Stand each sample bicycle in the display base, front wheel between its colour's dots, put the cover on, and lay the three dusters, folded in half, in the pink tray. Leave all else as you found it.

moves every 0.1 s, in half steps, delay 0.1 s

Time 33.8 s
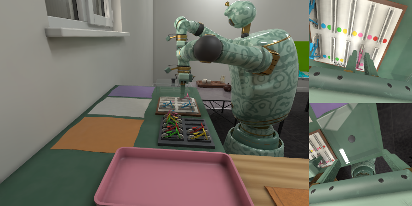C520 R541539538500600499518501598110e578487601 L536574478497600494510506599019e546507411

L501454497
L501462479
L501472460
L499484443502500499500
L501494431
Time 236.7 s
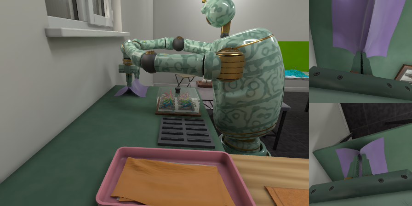C520 R469568564499600500599501487009e541510570 L461570513499600500599501487003e497524451

R502458499 L502458499
R502458499 L504458498
R503458496 L504458498
R507458497 L507460497
R512460497 L512460497
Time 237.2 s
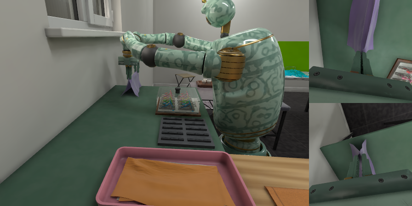C520 R469557564499600500599501487009e542504568 L462559513499600500599501487003e497517451

R518460496 L519460493
R525460492 L524460491497500499500
R531462490 L532464487
R534464488 L536466487
R534466488 L537468485
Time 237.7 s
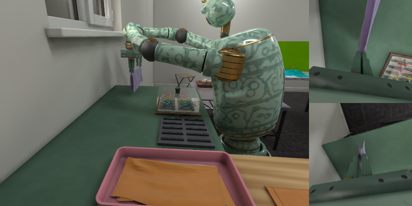C520 R475547562499600500599501487009e548497573 L468549511499600500599501487003e496511447

R536466487 L538468486
R536466487 L536468487
R533468491 L534470488
R527476492 L526476490
R519482493 L519484493
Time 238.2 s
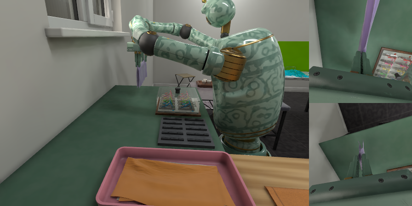C520 R484538559499600500599501487009e554491578 L477540508499600500599501486003e496505441

R510490498 L509490496
L504496498
L502498499500498500500
hold
hold
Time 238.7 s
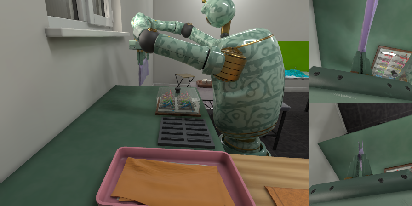C520 R486536559500600500599500487009e555490578 L478538507499600500599501487003e496504441

hold
hold
hold
hold
hold
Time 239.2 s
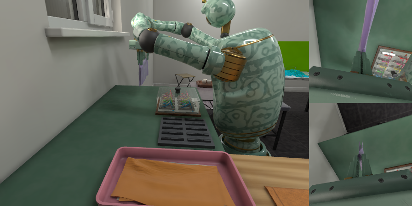C520 R486536559500600500599500487009e555490578 L478538507499600500599501487003e496504441

hold
hold
hold
hold
hold
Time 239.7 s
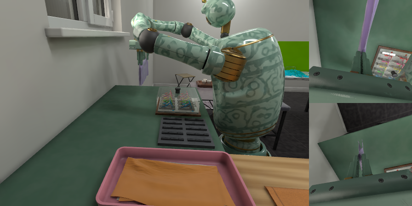C520 R486536559500600500599500487009e555490578 L478538507499600500599501487003e496504441

hold
hold
hold
hold
hold
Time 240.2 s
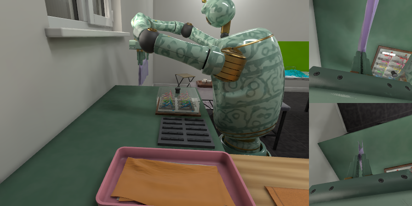C520 R486536559500600500599500487009e555490578 L478538507499600500599501487003e496504441

hold
hold
hold
hold
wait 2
B500501505
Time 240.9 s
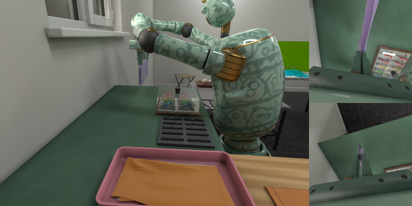C520 R486536559500600500599500487009e555490578 L478538507499600500599501487003e496504441

B499502518
R501498497500500500500 B499503534
B499505549
B498507560
B498507567
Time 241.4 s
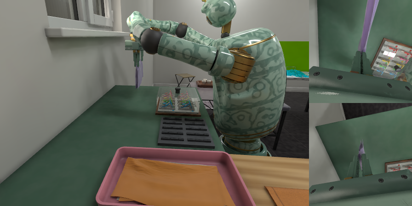C520 R474537537500600499600500501009e540490566 L473539485499600500600501501003e500504421

B498507569
B497507568
B497507562
B498506553
B499504540
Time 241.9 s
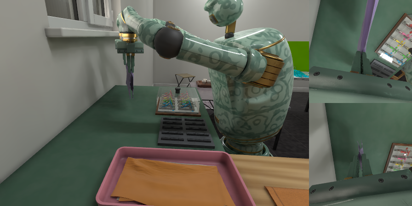C520 R461536496500600500597500525009e518490540 L473538445499600500597501525003e514504390

L501500502 B500502524
B500501511
B500501511
B500503524
B501505541
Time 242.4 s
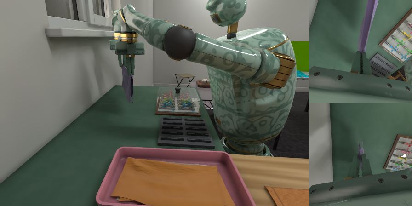C520 R458536483500600499595500532009e512490531 L475539434499600499595501532003e519504381

B501506554
L501498497500500500500 B501506563
L503498501 B501507568
B501507570
B501507567
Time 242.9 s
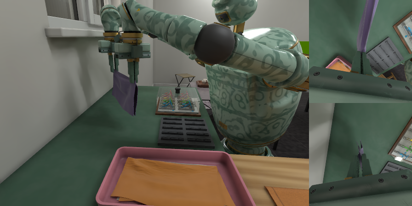C520 R457536440500600500585500553009e498490500 L484539396499600499584501554003e540504356

B501506559
B501505548
B500504535
B500503519
B500501509
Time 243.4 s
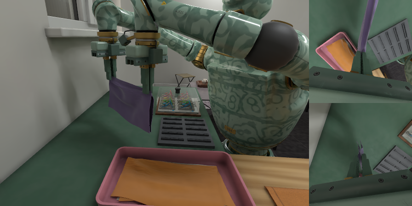C520 R462536411500600500575500566009e492490477 L496539372500600499575501566003e557504342

B501501515
B502503530
B503504545
B504505557
B504506566
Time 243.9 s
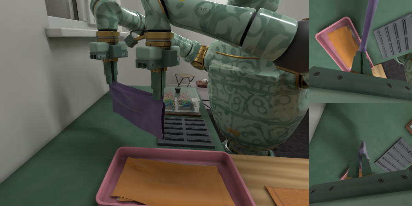C520 R468536389500600499566500575009e490490458 L507539355500600499566501576003e571504333

B504507569
B504507568
R503498501500500500495 B504506563
B503505555
B502504543
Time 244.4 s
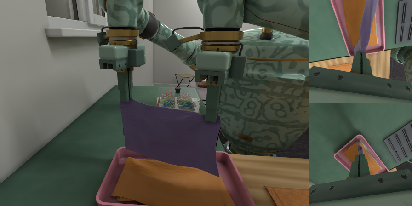C520 R487537350500600500546500589002e492490422 L533539326500600499545501589003e601504320

B502503527
B501501511
hold
hold
hold
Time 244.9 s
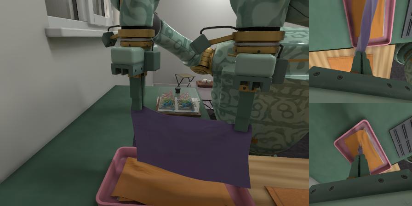C520 R492536343500600500541500591002e493490415 L539539321500600499541501591003e608504319

hold
hold
hold
hold
hold
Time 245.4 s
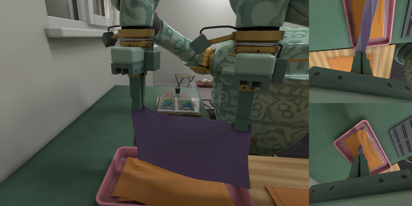C520 R492536343500600500541500591002e493490415 L539539321500600499541501591003e608504319

hold
hold
hold
hold
hold
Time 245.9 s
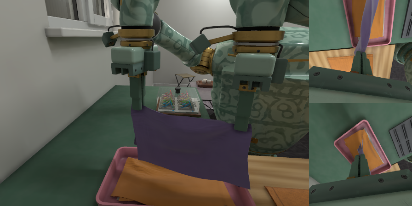C520 R492537343500600500541500591002e493490415 L539539321500600499541501591003e608504319

hold
hold
hold
hold
hold
hold
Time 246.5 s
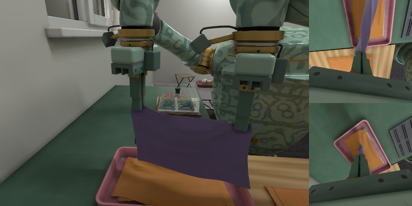C520 R492537343500600500541500591002e493490415 L539539321500600499541501591003e608504319

hold
hold
R498500490496496502500 L499500494496496502500
R492504475492492502500 L498500486492492502500
R489506459486488504500 L496502478486490504500
R487508449483486506500 L496502473483486506500
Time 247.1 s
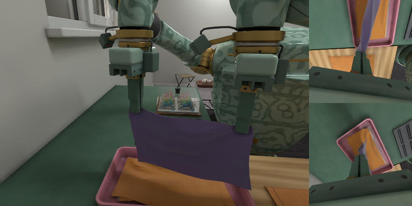C520 R491537338499600494537506593002e494492413 L538539318499600493537507593003e608504319

R484508443481484507500 L494504469480484505500
R482506440480484505500 L494504468480484505500
R484506439480484505500 L492504469480484505500
R484506439478484506500 L492504469479484508500
R484506439478482506500 L492506469479484508500
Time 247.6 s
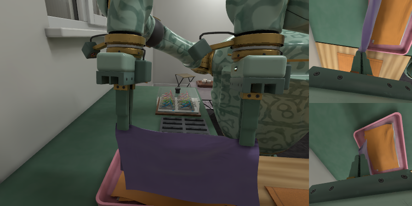C520 R486539321497597477522523595002e497497405 L536540309497597475521525594003e608504319

R485506441479482508500 L492508469480484505500
R488510446481484507500 L492512473482486504500
R489512454482486504500 L494516478483488506500
R493520472488492503500 L497524488488492503500
R499530489 L498530496496496502500
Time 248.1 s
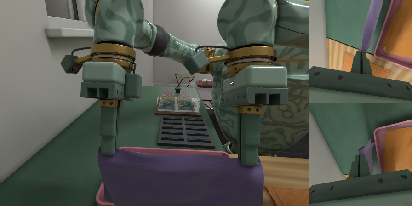C520 R483543308497592462508538592002e499504400 L535545303497592460509540591003e607507319

R501532502 L502532504
R502532510 L502532510
R502524519502500499500 L502524519502500499500
R502514528504500498500 L504516527504500498500
R503508534504500500500 L506510532506500499500
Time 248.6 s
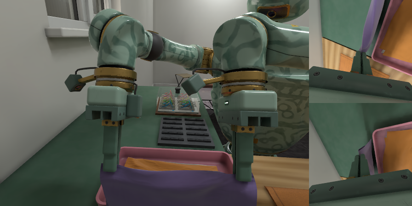C520 R483551312497593462509538592002e495507404 L535553306497592461508539592003e607510318

R506506535504500500500 L505508533506500499500
R505508533506500499500 L505508533506500499500
R504510531 L505510533
R504510531504500498500 L506510531504500500500
R504512531504500498500 L504512531504500500500e496510500
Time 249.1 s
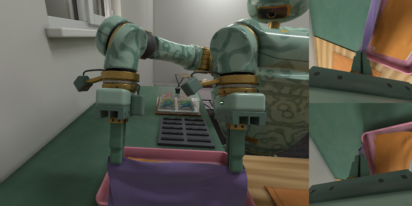C520 R484554320497594466509534594002e489506411 L536555315497594466508535593003e607510318

R504514531504500500500 L504514531504500498500
R504514531504500500500 L506516531504500498500
R506512531504500500500 L506514531504500500500
R506514531504498500500 L505514529504500500500
R503516530504498498500 L505516529504500498500
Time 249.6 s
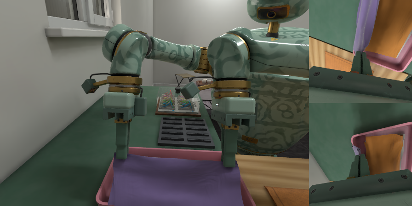C520 R485558328497595470509530595002e485507417 L536560323497595469509531595003e606512318

R503516530504500498500 L503516530504500498500
R503516530504500500500 L503516530504500500500
R505516529504500500500 L505516529504500500500
R505518529504500500500 L505518529504500500500
R504518527506500499500 L505518529504500500500
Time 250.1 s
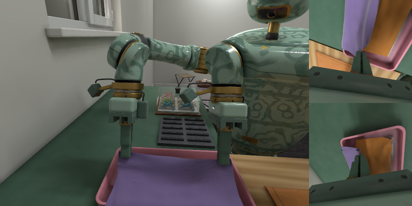C520 R486563336498596473509527596002e482508423 L537564331498596473509527596003e604513319

R504518527 L504518527504500500500
R504518527504500500500 L503520525506500499500
R503518525506500499500 L503520525
R502520523506500499500 L505520524504500498500
R504520522504500500500 L504520522506500499500
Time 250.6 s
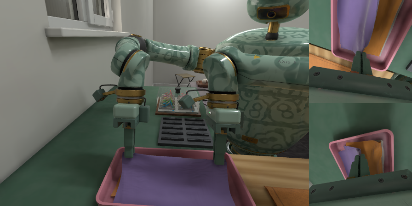C520 R486568343498598478509522597002e481510427 L538570337498597477509523597003e603516319

R502520523504500500500 L504520522
R504520522 L503520521504500500500
R503518521504500498500 L503520521
R502518519505500497500 L502520519504500500500
R501520517504500500500 L503518516
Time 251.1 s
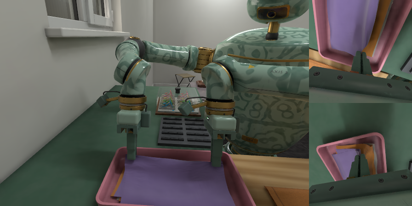C520 R487574348499598481509518598002e479512430 L538576343498598481509519598003e602520320

R502520514504500500500 L502518514504500498500e498520501
R504518514 L502518514504500498500e498522501
R503516512504500500500 L502516513504500500500
R501512511 L502514510
R501506506
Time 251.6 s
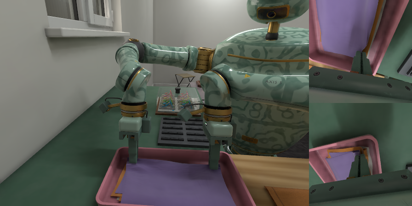C520 R487579351499599485509515598002e479513431 L539581346499599484509516598003e601524320

hold
L501498502
hold
R501500502500500500514 L501500502500500500513
hold
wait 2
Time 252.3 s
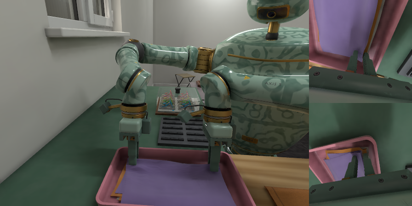C520 R487579352499599485510515598016e479514431 L539581346499599484509516598016e601525320

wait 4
R502498499
hold
hold
hold
R500490500 L500490500
R500482500 L500482500
R503476501 L501478502
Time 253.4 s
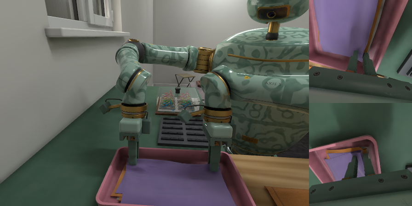C520 R487578352499599485509515598016e479513431 L539580346499599484509516598016e601523320

R503474501 L503476501
R500468500 L503470501
R500460500 L500462500
R503456501 L501458502
R505454502500500500509 L503456501500500500508
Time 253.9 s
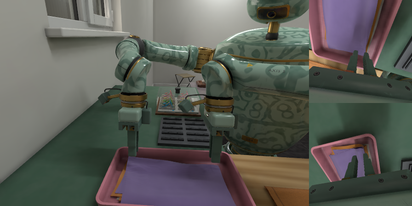C520 R487570352499599485509515598016e479508432 L539572346499599484509516598016e602517320

R512452503502506499500 L504456498502502499500
R520450506505514497514 L507452497504508498514
R528448509508520498500 L510446493508512498500
R534446511508524498513 L512442492510516498514
R536444512507526497500 L514440491508518498500e517476494
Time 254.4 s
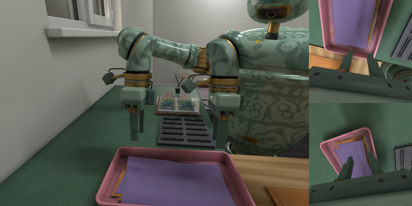C520 R492557353498599489521511597051e482501430 L540559345499599488516512598050e605509319

R536444512507526497514 L512438492508518498514e515478495
R536444510508526498500 L512438492510518498500e514474498
R534446511508524498510 L513440490509516496510e515470499
R531448510507522497500 L514446491507514497500e510472502
R527458510505518497504 L511454495506512499505
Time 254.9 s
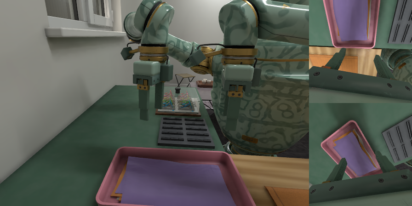C520 R501542356499600497543504590076e486492428 L544542342499600497532503595075e609502318

R520470506505514497500 L507466497504510500500
R515478504504510498500 L505478496504506498500
L502488499502502499500
hold
hold
